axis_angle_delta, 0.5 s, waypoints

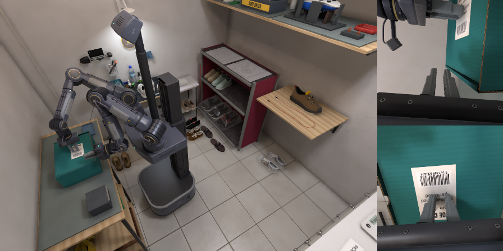R 506 -134 145, 3 0 -100, 100 -8 3, 17. L 451 15 189, 93 -34 -14, -13 5 -99, 13. Base. Camera 297 942 1094, -38 -61 -70, -83 56 -4

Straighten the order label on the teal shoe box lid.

right position: 0.1 0.9 0.4; rotation: -0.36 0.20 0.91 0.3
left position: 4.4 8.6 5.0; rotation: -0.14 -0.28 0.95 0.7; gripper: 6.5
base: 0.0 0.0 0.0
